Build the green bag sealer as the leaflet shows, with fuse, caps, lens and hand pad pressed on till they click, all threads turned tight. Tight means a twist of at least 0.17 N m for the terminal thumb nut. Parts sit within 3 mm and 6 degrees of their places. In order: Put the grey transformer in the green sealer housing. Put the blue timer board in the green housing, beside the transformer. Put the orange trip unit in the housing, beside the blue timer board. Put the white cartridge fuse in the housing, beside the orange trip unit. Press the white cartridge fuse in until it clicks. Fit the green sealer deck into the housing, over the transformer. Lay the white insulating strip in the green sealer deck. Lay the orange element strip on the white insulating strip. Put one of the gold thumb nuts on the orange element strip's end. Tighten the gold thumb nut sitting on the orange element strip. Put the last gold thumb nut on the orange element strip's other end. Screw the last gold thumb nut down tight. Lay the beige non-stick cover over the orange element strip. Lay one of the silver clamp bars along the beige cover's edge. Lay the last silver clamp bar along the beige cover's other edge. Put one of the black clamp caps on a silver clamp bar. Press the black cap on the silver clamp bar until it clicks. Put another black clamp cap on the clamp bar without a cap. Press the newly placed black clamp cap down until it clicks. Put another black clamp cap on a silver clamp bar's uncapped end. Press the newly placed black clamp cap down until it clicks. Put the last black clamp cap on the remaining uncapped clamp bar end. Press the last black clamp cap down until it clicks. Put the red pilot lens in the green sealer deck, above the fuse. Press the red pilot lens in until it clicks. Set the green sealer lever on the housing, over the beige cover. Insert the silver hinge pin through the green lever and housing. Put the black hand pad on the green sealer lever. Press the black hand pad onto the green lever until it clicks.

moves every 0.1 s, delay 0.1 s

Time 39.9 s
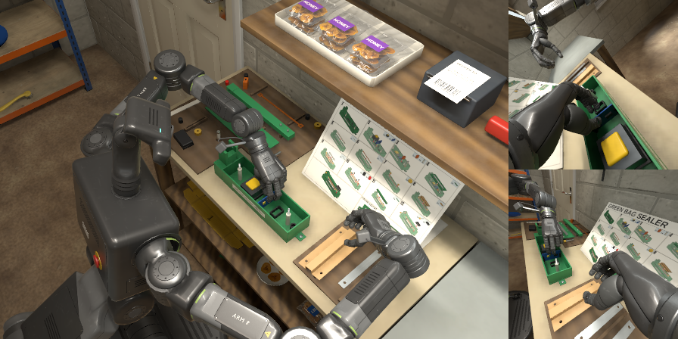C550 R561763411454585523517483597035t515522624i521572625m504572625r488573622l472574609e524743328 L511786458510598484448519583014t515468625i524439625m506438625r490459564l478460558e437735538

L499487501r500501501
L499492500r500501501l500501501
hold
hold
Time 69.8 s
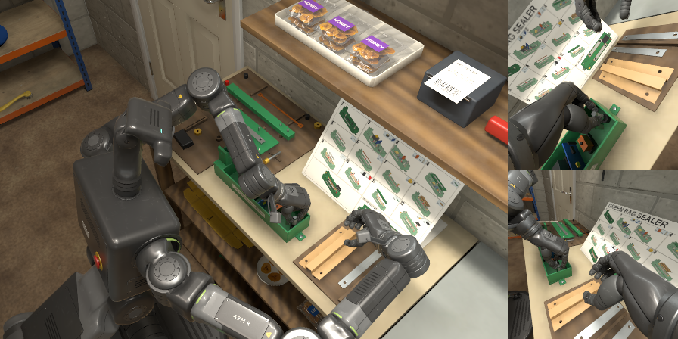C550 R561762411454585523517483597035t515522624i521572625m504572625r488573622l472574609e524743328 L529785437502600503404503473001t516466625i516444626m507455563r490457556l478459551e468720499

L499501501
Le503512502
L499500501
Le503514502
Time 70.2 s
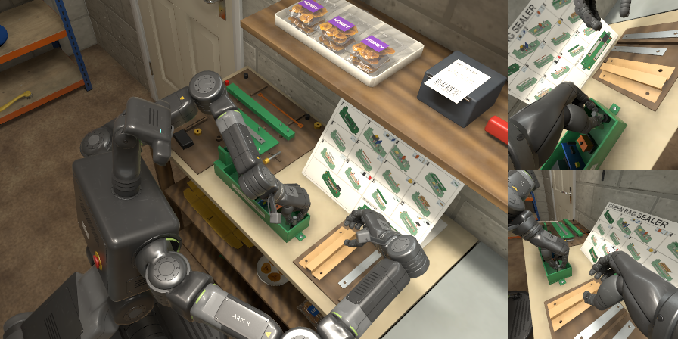C550 R561763411454585523517483597035t515522624i521572625m504572625r488573622l472574609e524743328 L529786437502600503404503473001t516466625i516444626m507455563r490457556l478459551e468724500

L499501500
L499503500e503514501
L499504500e503513500
L498504500e503514500
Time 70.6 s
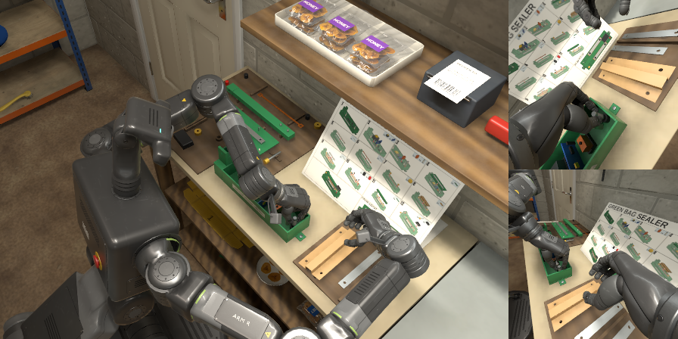C550 R561763411454586523517483597035t515522624i521572625m504572625r488573622l472574609e524743328 L529786437502600503404503473001t516466625i516444626m507455563r490457556l478459551e469729501

L499499500e500498499
Le500496498
hold
L498499500
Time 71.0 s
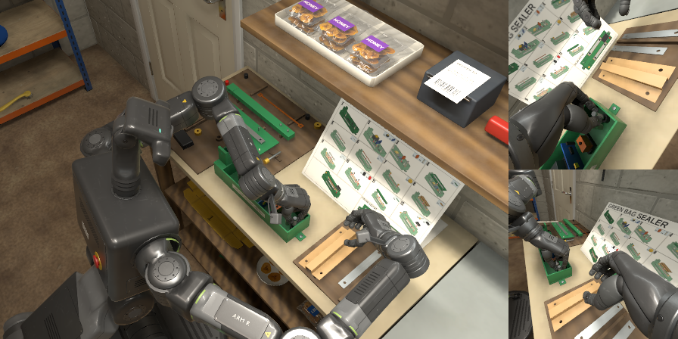C550 R561763411454585523517483597035t515522624i521572625m504572625r488573622l472574609e524743328 L530786437502600503404503473001t516466625i516444626m507455563r490457556l478459551e469729501

hold
Lt501487496
hold
L498498500
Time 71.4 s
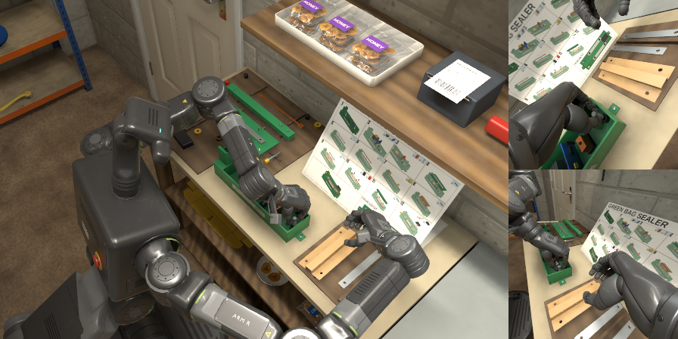C550 R561763411453585523517483597035t515522624i521572625m504572625r488573622l472574609e524743328 L529786437502600503404503473001t516466625i516444626m507455563r490457556l478459551e469730501

L497497499e502506499
Le503511499
hold
L499499500e502507498
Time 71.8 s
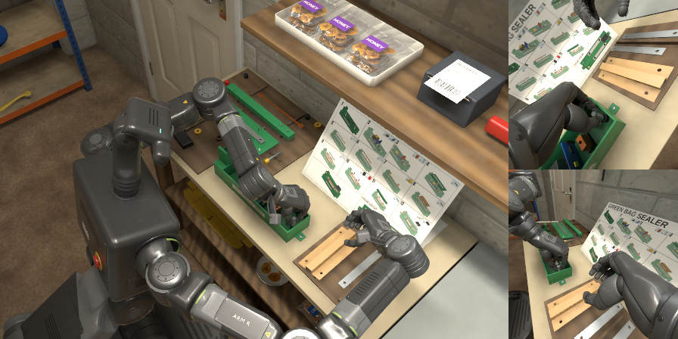C550 R561763411454585523517483597035t515522624i521572625m504572625r488573622l472574609e524743328 L529786437502600503404503473001t516466625i516444626m507455563r490457556l478459551e470732501

L499500500
hold
L499501501
hold
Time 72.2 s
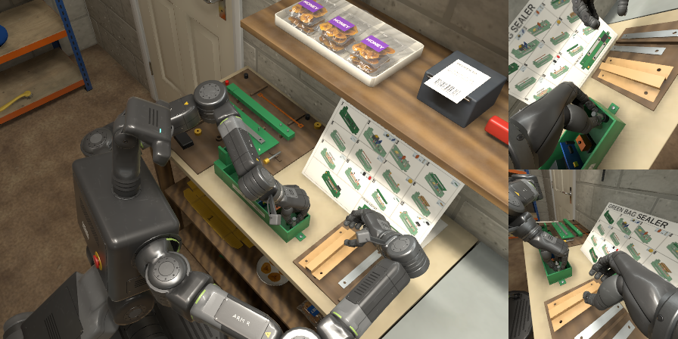C550 R561763411454586523517483597035t515522624i521572625m504572625r488573622l472574609e524743328 L529786437502600503404503473001t516466625i516444626m507455563r490457556l478459551e470733501

L499500501
L499500500
L499501500
L499502500
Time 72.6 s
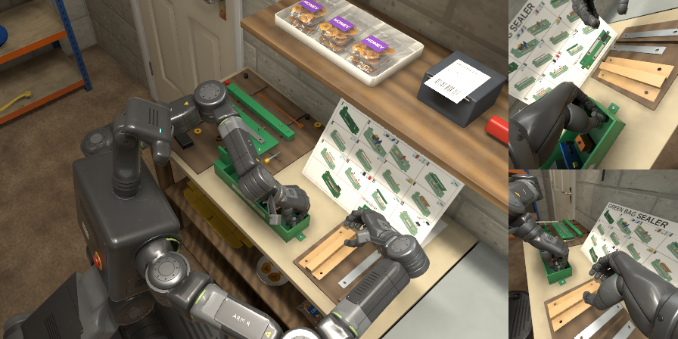C550 R561763411454585523517483597035t515522624i521572625m504572625r488573622l472574609e524743328 L529787437502600503404503473001t516466625i516444626m507455563r490457556l478459551e470734501

L499503500
L498503500
L498503500
L499502500
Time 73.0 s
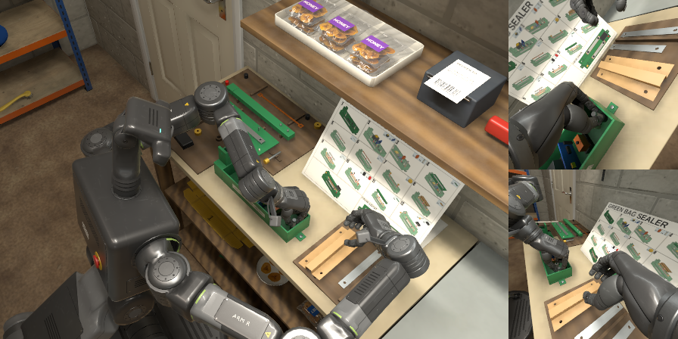C550 R561763411454585523517483597035t515522624i521572625m504572625r488573622l472574609e524743328 L529788437502600503404503473001t516466625i516444626m507455563r490457556l478459551e470735501

L499501500
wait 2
Lt500493498i501507498
Lt500499500i500501500
Lt500501500i500499500
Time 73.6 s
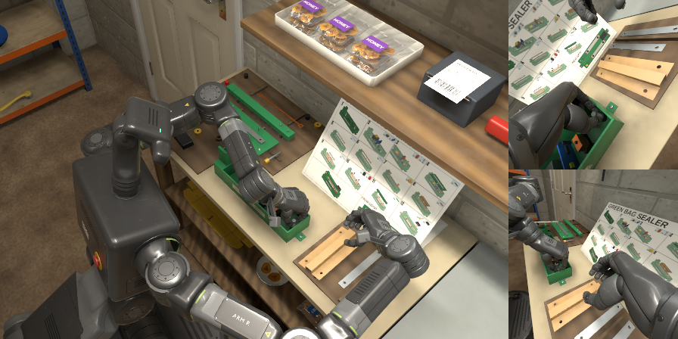C550 R561763411454585523517483597035t515522624i521572625m504572625r488573622l472574609e524743328 L529789437502600503404503473001t516466625i516444626m507455563r490457556l478459551e470735501

Lt500502500i500499500
Lt500502500i500498500
Lt501502500i500496500
Lt500506499i499490499m500500502r500502502l500501502
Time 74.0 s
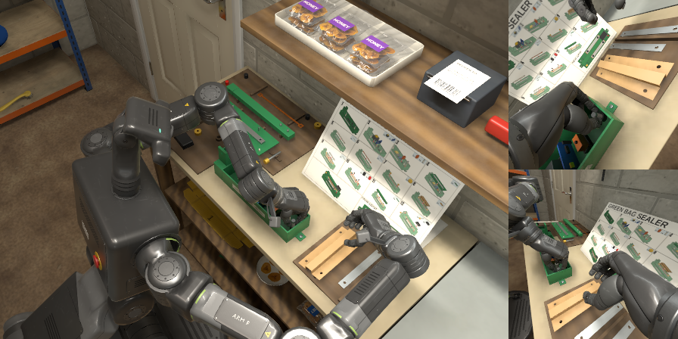C550 R561763411454585523517483597035t515522624i521572625m504572625r488573622l472574609e524743328 L529789437502600503404503473004t515469625i516443626m507455563r490457556l478459551e470735501

Lt500504499i499489499m500501507r500501504l501502505
Lt500501499i499489499m500501505l500501504
Lt500498500i499490500m500501507r500501508
L501497499m500501505r500501508l500500502
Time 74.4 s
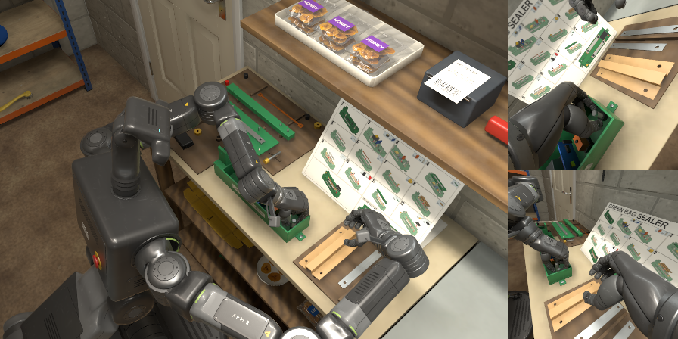C550 R561762411454586523517483597035t515522624i521572625m504572625r488573622l472574609e524743328 L529789437502600503404503473010t515473624i516438624m507456568r490458558l478460555e470735501

L500492499i499493501
L500487499499501501500t500495500i500497502m499500503r500501504l501501504
L501484499498501501500t500494500i500500502
L501488501497500502500i500503501
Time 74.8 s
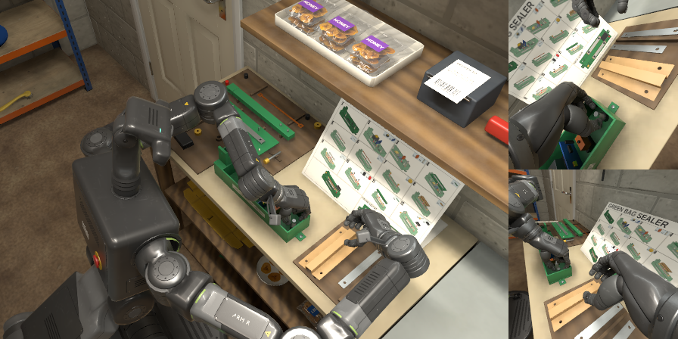C550 R561763411453585523517483597035t515522624i521572625m504572625r488573622l472574609e524743328 L529787437501600502404502473010t515470625i515432625m507457573r490460566l478460557e470734501

L500494501t499495500i500506500
L499499501t500495500i501507500r500500499
Lt500495500i501507500
Lt500495500i501507500
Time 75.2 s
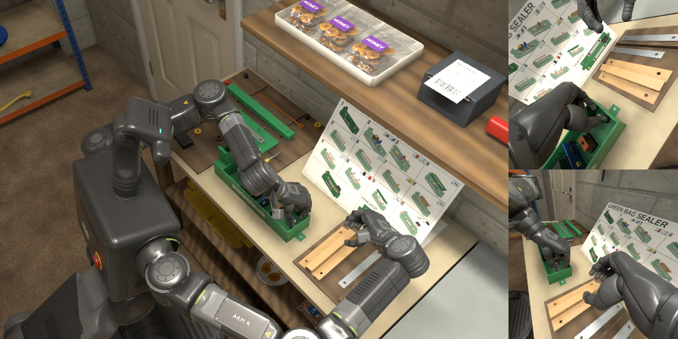C550 R561763411454585523517483597035t515522624i521572625m504572625r488573622l472574609e524743328 L529784437499600500404499473001t515463625i515437626m506457574r490460567l479461560e470733502

Lt500495500i501507500
Li501507500
Lt500498499
Lt500493497i501508497m500500499r500499499l500500499
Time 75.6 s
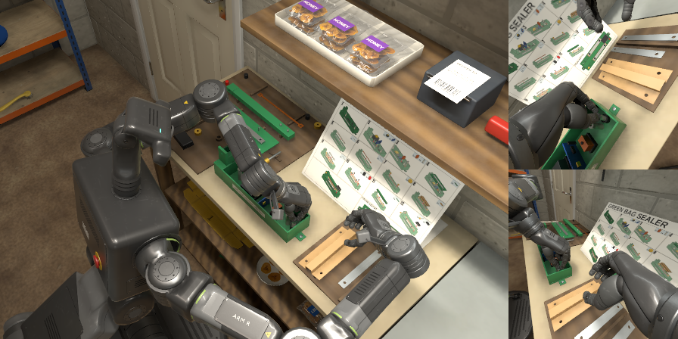C550 R561763411454585523517483597035t515522624i521572625m504572625r488573622l472574609e524743328 L529784437500600500404500473000t515458625i517445626m506456574r490460566l479461560e470734502

L498499501m501500497r500500497l501500497
Lt500494498i500505498r500500497
L498499501m500500497r500500497l501500497
Lm500500497r500499498l500499498
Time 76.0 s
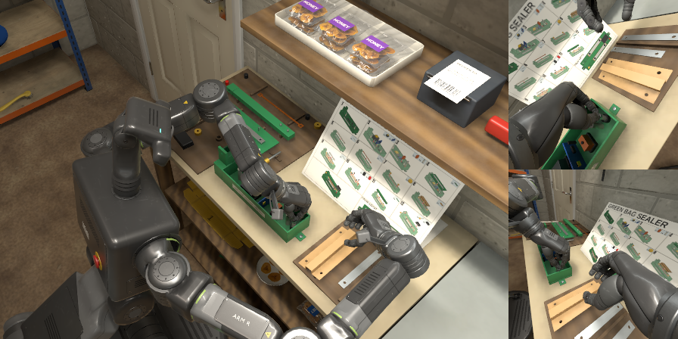C550 R561763411454585523517483597035t515522624i521572625m504572625r488573622l472574609e524743328 L529784437500600500404500473000t515457624i516446626m506456572r490460564l479461557e470734502

Lt501496499m500500497r500499498
Li501505499
hold
L499501500
L499503500i501504498
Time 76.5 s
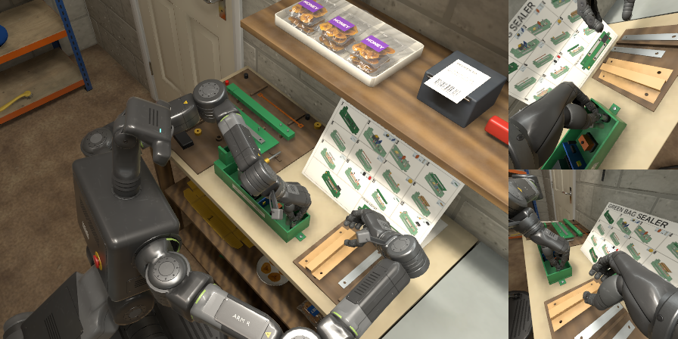C550 R561763411454585523517483597035t515522624i521572625m504572625r488573622l472574609e524743328 L529784437500600500404500473000t515458624i516446626m506456568r490459561l479460555e470734502

L498505500
L498506501t501491497i501508497
L499508501t501489496i501511496m500499498r500499498l500499498
L499510501m500500497r500500497
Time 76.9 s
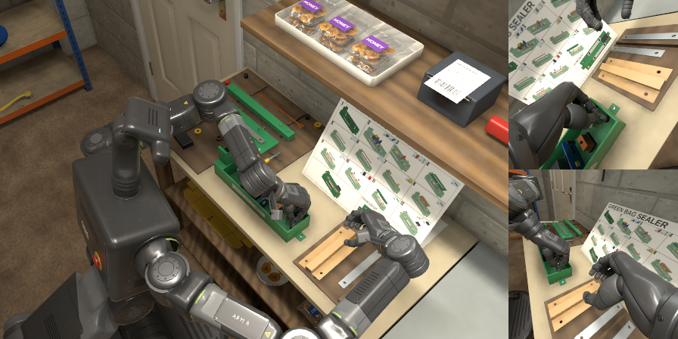C550 R561762411454586523517483597035t515522624i521572625m504572625r488573622l472574609e524743328 L529785437500600500404500473000t515457624i517446626m506456568r490459561l479460555e470734502

L499512501t502489497m500500497r500500497l500499498
L499514501m500500497r499499497l500499498
L500515502i502511496
L500518502m500499498l500500498
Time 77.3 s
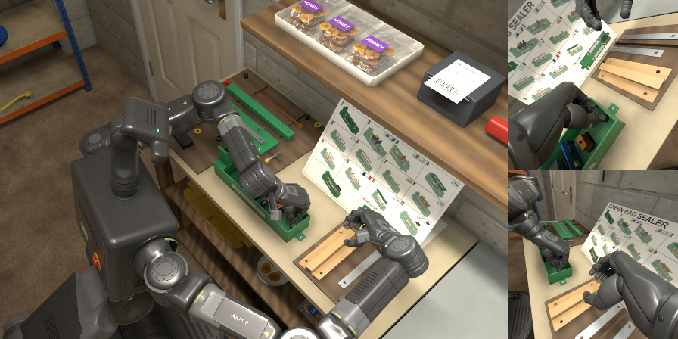C550 R560762411454586523517483597035t515522624i521572625m504572625r488573622l472574609e524743328 L529785437501600499404500473000t514456624i516446626m507456565r490459558l478459553e470735502

L500520502r500499499l500500499
L500522502
R502501501 L501500502500500501500
hold
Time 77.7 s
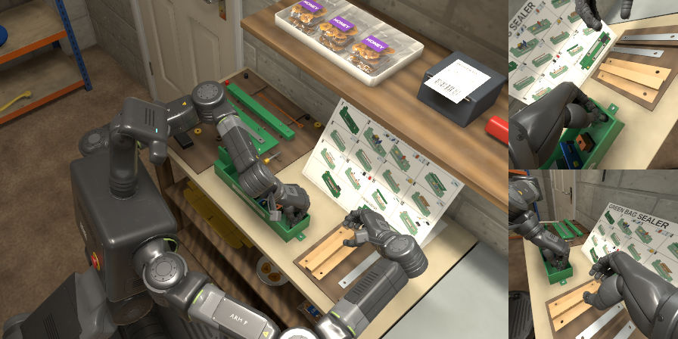C550 R560762411454586523517483597035t515522624i521572625m504572625r488573622l472574609e524743328 L529785437501600499404501473000t513456624i516446626m507455563r490457556l478458551e470735502

hold
hold
hold
hold
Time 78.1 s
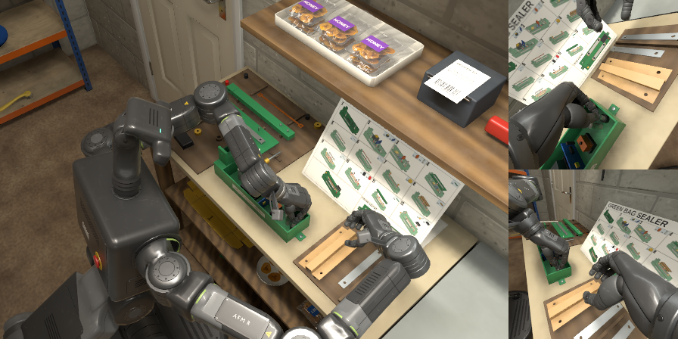C550 R561763411453585523517483597035t515522624i521572625m504572625r488573622l472574609e524743328 L529785437500600499404500473000t514458625i517448625m507455563r490457556l478458551e470735502

L499502502501500500500
hold
L499495501t502495498i501504498m500500502r500501502l500501501
L499486501t501507499i499493500m500503505r500502506l501501503
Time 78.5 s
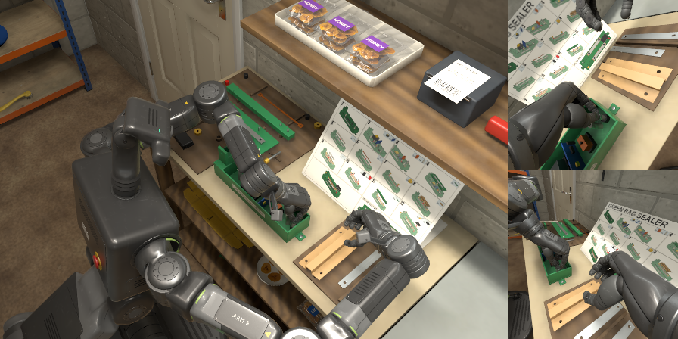C550 R561763411454586523517483597035t515522624i521572625m504572625r488573622l472574609e524743328 L529785437500600500404500473000t514458625i517448625m507455563r490457556l478458551e470735502

L499479501t501516500i499486500m500501509l501503506
L498478500t500516500i498486500r500501507l501502507
L498485500t500511500m500499505
Lr500501503
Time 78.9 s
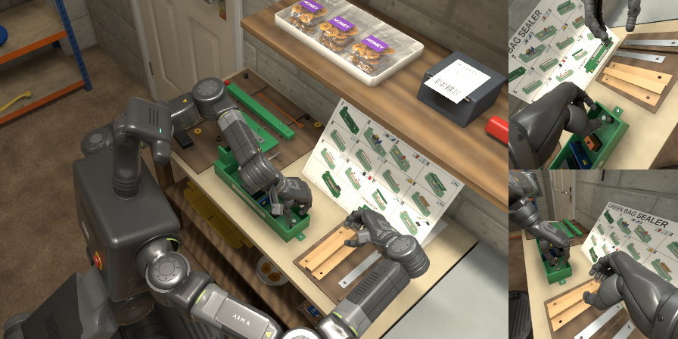C550 R561763411454585523517483597035t515522624i521572625m504572625r488573622l472574609e524743328 L529778437500600500404500473011t515472625i515434625m507456572r490460564l479461558e469732502

Lm500500502r500500502l500500501
Lr500500501
hold
Lt500501500i500498500
Lt500509502i500489502
Lt500523502i500476502
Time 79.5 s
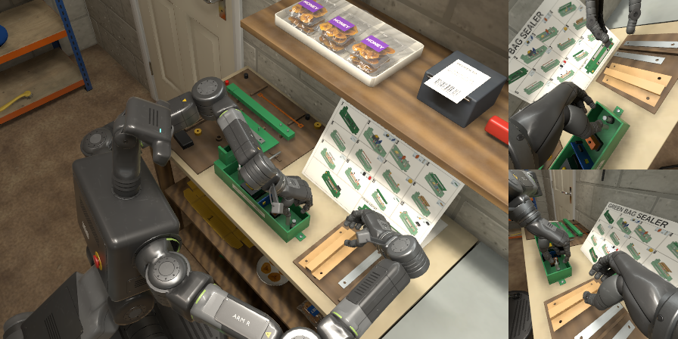C550 R561763411454585523517483597035t515522624i521572625m504572625r488573622l472574609e524743328 L529777437500600500404500473016t515474624i515431625m507456574r490460566l478461559e469731502

Lt500532500i500468499
Lt500529497i500474496
hold
hold
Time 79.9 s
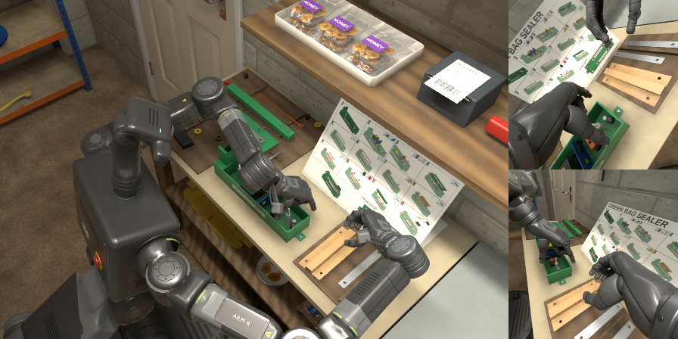C550 R561763411454585523517483597035t515522624i521572625m504572625r488573622l472574609e524743328 L529777437500600500404500473062t515505625i515399625m507456574r490460566l478461559e469731502

hold
hold
L497499510500499500500t500495501i500505501
L496499521500498500500t500489501i500511502e492498514
